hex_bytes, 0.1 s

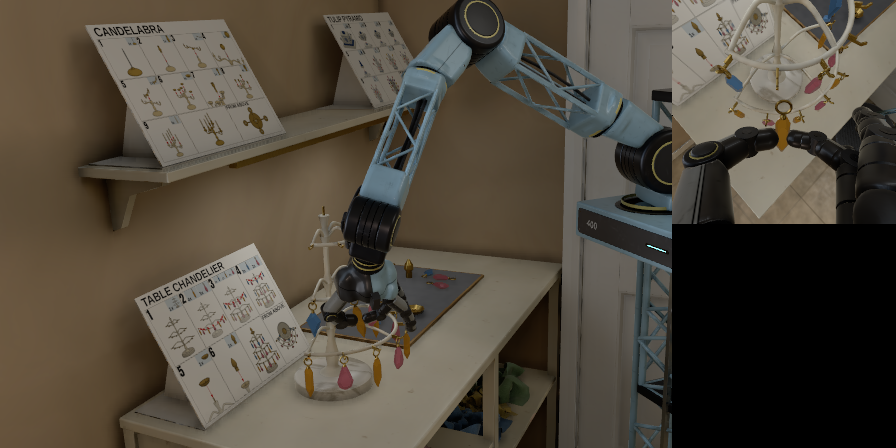R 17 570 1404, -10 84 53, 97 -5 25, 9, tips 0 -19 158, 30 98 175, 0 13 161, -30 94 176. Base. Camera 788, -1 26 97, 100 5 0

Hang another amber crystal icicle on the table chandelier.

7FB7FA80180D8027F9FFF800800800800800800800822816800800800800800800
